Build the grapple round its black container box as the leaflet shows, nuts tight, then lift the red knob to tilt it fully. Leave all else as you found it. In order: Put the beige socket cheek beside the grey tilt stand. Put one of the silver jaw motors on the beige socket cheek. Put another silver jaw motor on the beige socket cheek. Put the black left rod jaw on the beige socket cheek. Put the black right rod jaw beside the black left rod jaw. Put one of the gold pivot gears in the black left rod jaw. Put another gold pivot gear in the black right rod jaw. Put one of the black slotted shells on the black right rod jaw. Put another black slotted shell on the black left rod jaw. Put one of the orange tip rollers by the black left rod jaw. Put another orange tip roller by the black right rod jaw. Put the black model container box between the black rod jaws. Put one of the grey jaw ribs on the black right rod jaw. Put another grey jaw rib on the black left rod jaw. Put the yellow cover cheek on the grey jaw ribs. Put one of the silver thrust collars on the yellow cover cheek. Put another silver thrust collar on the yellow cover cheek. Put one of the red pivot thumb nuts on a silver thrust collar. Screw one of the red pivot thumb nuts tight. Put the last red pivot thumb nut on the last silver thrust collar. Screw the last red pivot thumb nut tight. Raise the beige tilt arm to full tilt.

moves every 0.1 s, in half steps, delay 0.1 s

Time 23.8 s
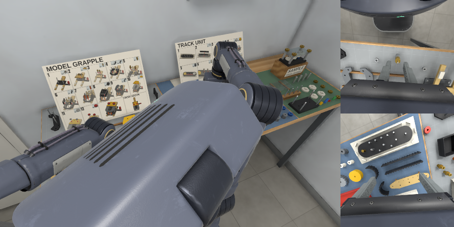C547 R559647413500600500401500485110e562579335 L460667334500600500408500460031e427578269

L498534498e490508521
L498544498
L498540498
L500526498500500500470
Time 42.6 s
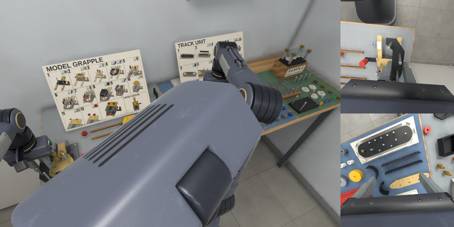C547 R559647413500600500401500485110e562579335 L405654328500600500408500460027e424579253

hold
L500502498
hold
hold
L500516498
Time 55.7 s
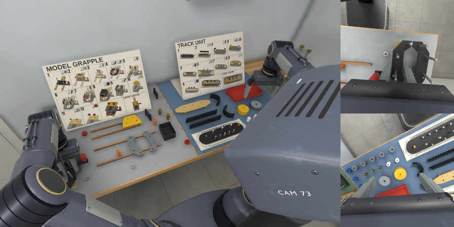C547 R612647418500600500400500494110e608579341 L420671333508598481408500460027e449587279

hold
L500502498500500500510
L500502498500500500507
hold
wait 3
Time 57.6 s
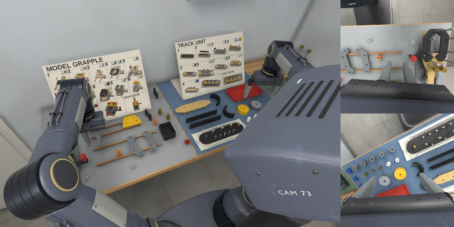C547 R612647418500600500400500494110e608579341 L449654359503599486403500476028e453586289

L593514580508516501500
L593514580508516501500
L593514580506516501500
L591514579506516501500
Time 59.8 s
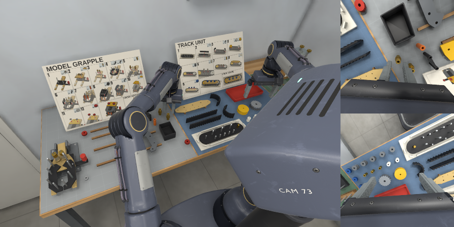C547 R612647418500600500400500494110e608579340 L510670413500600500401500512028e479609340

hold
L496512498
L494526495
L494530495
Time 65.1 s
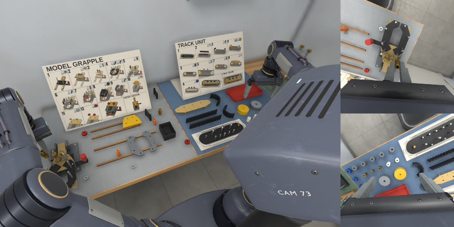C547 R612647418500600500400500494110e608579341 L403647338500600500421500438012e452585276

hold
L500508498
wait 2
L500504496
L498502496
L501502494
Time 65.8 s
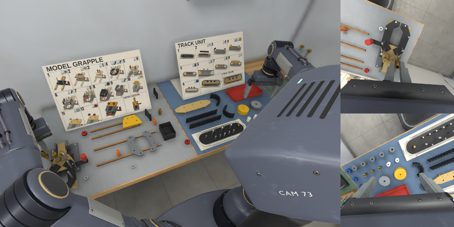C547 R612647418500600500400500494110e608579341 L403647338500600500421500438012e452585276

hold
L504498498
hold
L504496500
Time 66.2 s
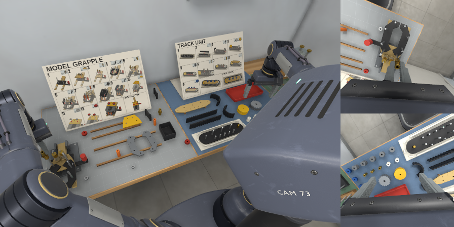C547 R612647418500600500400500494110e608579341 L403647337499600500421499438012e452585276

L504496502
hold
L502498502
L500498500
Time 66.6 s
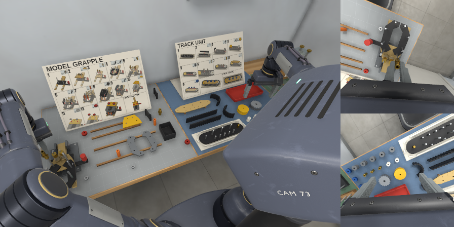C547 R612647418500600500400500494110e608579341 L403647338499600499421499438012e452585277

hold
L500498498
L500498496
L500500496
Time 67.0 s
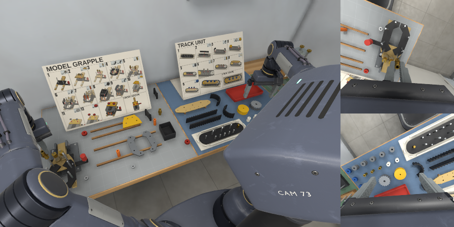C547 R612647418500600500400500494110e608579341 L403647338500600500421500438012e452585276

L502502498
hold
L502500500
hold
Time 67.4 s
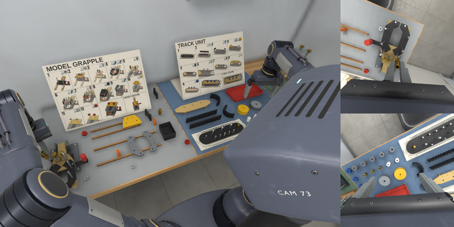C547 R612647418500600500400500494110e608579341 L403648338500600500421499438012e452585276

hold
L502520498
L502542498e488508497
L502554498
L502554498
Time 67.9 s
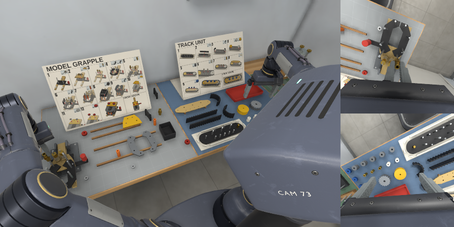C547 R612647418500600500400500494110e608579341 L403654337499600500421499438012e450586276

L502542498
L502528498
L502514498
L502504498
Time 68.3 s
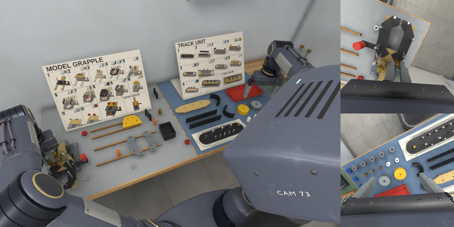C547 R612647418500600500400500494110e608579341 L403663337499600500421500438012e449587276

hold
hold
L502500498500500498510
L502500498500500498508
hold
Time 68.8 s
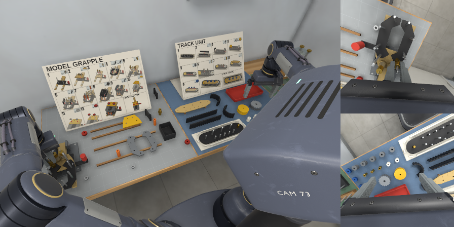C547 R612647418500600500400500494110e608579341 L403663337500600500421500438016e449587276

hold
L500484498
L500458498
L506434505502500502508
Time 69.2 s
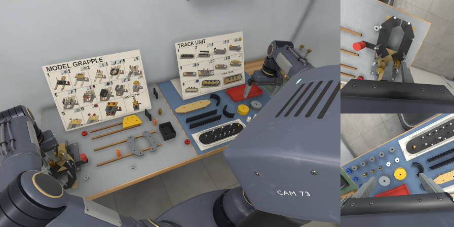C547 R612647418500600500400500494110e608579341 L403657338500600500421500438020e450586276

L513420513
L533436535502506500500
L560474566502516502500
L576506586504522502500
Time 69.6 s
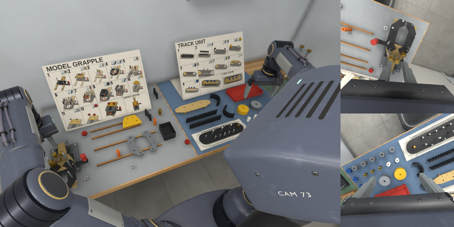C547 R612647418500600500400500494110e608579341 L412648349499600502417500445028e452585278

L581516593506524503500
L584516589506522503500
L588516589506522503500
L588518585506522503500
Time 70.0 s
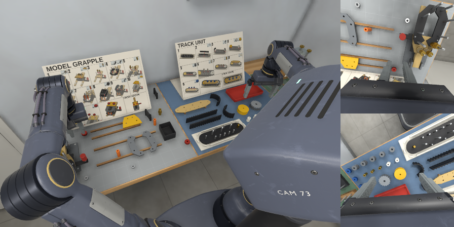C547 R612647418500600500400500494110e608579340 L428651366498600505409500458028e451587288

L590518583506522503500e497516554
L592516582508522503500e498520558
L592518582508522501500e506520563
L597518580506522501500
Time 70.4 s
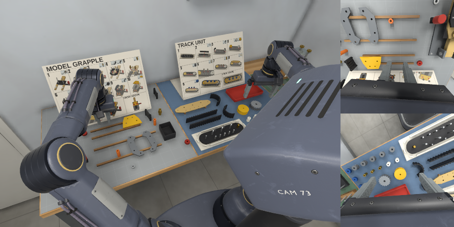C547 R612647418500600500400500494110e608579340 L451656387497599511403500476028e452591301

L597516576506522501500
L597516572508522501500
L599518574508522501500
L601518570508522501500
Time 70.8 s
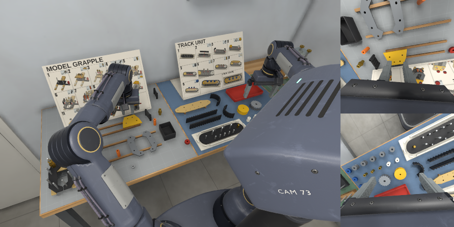C547 R612647418500600500400500494110e608579340 L470659402498599515400500490028e458595316

L604516567506522501500
L604516565506522499500e543536569
L602520564508524499500e546540567
L580528548506518499500
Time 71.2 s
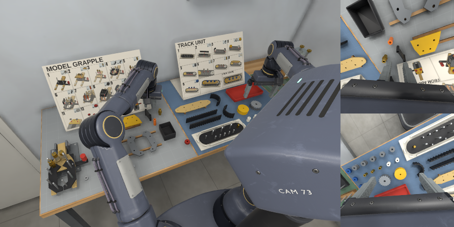C547 R612647418500600500400500494110e608579340 L493664417501598519400500508028e468603331

L548538527504510500500
L519534510
L504514500
hold
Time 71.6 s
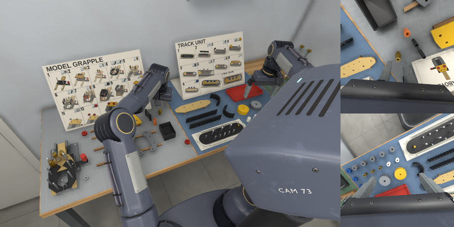C547 R612647418500600500400500494110e608579340 L500670421502598520401499512028e471606336

L498498498
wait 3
L496498496
hold
hold
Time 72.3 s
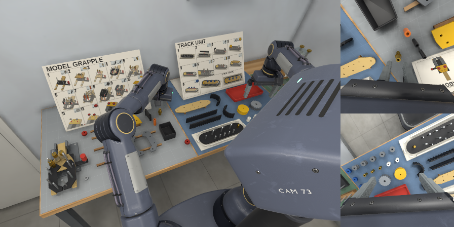C547 R612647418500600500400500494110e608579340 L499670421502598521401500512028e471606335

L498498498
hold
L498500498
L498512496
L496526496
L496528498
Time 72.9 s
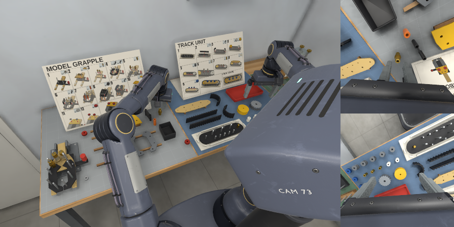C547 R612647418500600500400500494110e608579340 L499674421502598521401500512028e470607336

L498524498500500500472
hold
hold
hold
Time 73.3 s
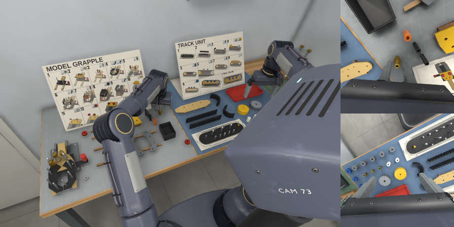C547 R612647418500600500400500494110e608579340 L499676421502598521401500512024e470608336

hold
hold
hold
hold
L498496498
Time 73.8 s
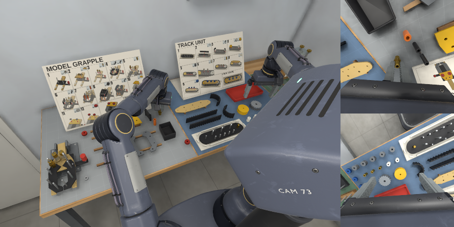C547 R612647418500600500400500494110e608579340 L499676421502598521401500512013e470607336

L498474498
L496446496500498498500
L486428482500496500500
L467424469500490500500
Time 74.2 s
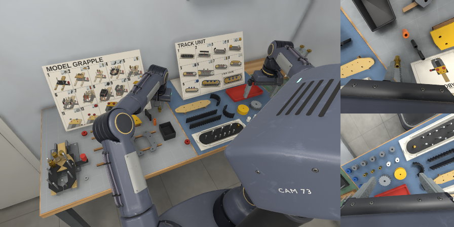C547 R612647418500600500400500494110e608579340 L498666420502598520401500510013e470604334

L441440446500480500500e463462444
L417462425500470500500
L410474417500468500500
L408474412500466500500
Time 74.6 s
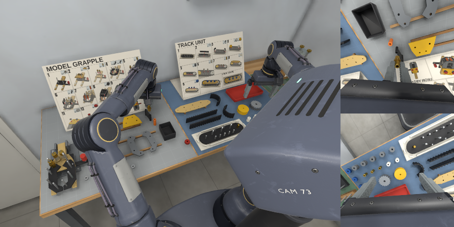C547 R612647418500600500400500494110e608579340 L482657406498598521400500491013e462594318

L408474412500466500500
L408474414498468500500
L408476414498468500500
L408476414498468500500
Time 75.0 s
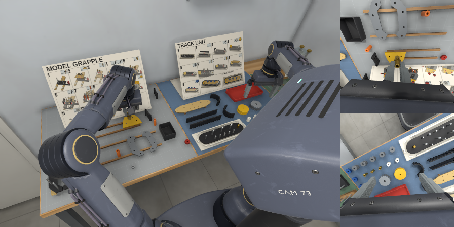C547 R612647418500600500400500494110e608579341 L462651387493598520406500466013e457586297

L410474417500468500500
L410474417500468500500
L412476417500468500500
L412476417498468500500
